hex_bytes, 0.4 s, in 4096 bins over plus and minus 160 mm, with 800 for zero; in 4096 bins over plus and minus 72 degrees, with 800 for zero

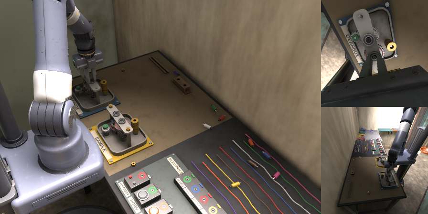R -280 817 1092, 0 100 0, 85 0 53, 15. Base. Camera 939, 1 67 75, 100 -1 0

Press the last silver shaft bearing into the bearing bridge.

86088C61F7F88027C7C1C800800800
